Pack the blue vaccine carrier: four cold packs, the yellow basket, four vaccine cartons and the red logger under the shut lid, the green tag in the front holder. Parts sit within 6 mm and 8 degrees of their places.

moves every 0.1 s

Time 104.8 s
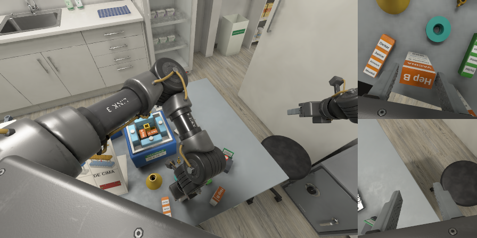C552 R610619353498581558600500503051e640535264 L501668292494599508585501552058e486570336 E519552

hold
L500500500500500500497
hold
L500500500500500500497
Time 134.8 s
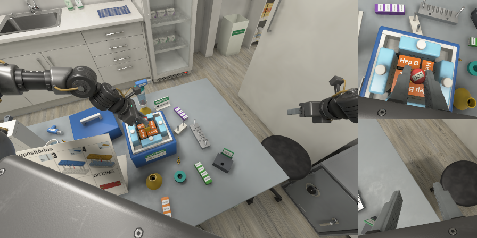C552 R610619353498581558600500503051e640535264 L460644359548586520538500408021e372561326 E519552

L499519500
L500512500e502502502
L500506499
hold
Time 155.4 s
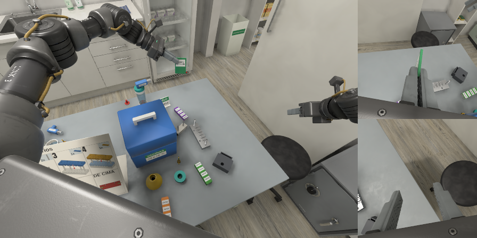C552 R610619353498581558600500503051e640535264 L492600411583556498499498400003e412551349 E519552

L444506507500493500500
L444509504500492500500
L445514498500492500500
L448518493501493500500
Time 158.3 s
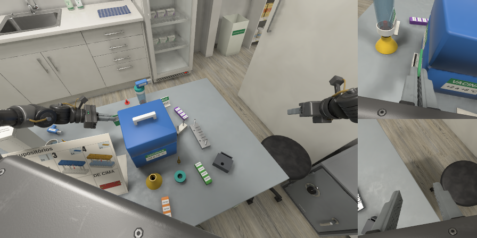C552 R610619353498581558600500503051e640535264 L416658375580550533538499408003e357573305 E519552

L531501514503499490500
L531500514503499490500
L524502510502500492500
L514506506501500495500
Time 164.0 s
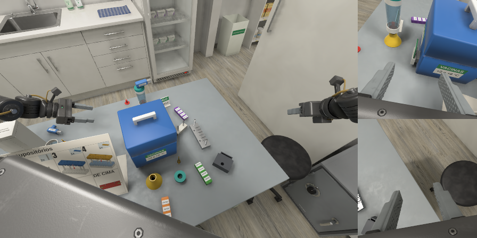C552 R610619353498581558600500503051e640535264 L398641367577556532539498408070e349557294 E519552

done
